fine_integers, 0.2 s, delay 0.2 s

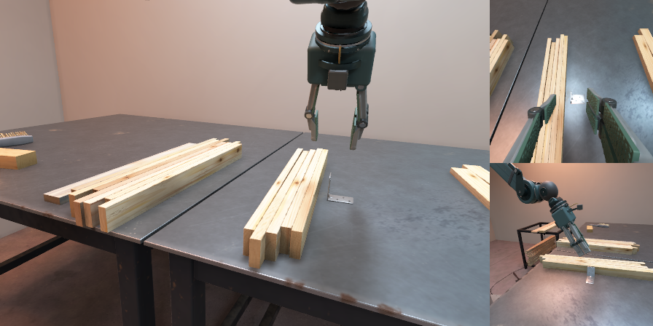R 1066 -33 171, 53 5 -85, 10 -100 0, 70. Camera 360 -123 290, 89 37 -28, 40 -92 3
106629,-3294,17083,-29912,-1491,-8606,7042

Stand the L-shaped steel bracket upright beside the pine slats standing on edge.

done
